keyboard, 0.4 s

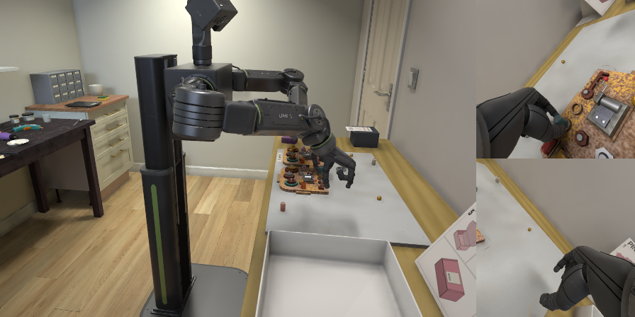R 263 366 792, 0 100 1, 100 0 2, 27, tips 13 12 105, 13 67 105, 6 36 63, -8 34 55, -18 32 50. L 297 446 1106, 0 100 0, -92 0 40, 2, tips 13 -30 104, 13 -52 105, 5 -38 52, -9 -35 47, -18 -35 43. Base. Camera 1314, 0 35 94, 100 0 0

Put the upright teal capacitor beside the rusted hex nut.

L> f4 x2
